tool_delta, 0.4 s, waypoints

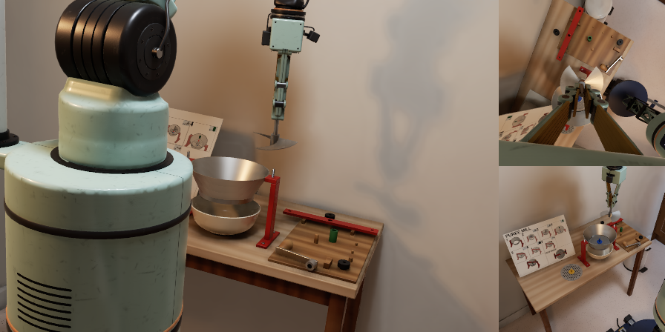R 106 269 1478, 2 100 0, -3 0 -100, 11. Camera 623, 3 28 96, 99 -11 0

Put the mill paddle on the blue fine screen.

R404495546500498503489
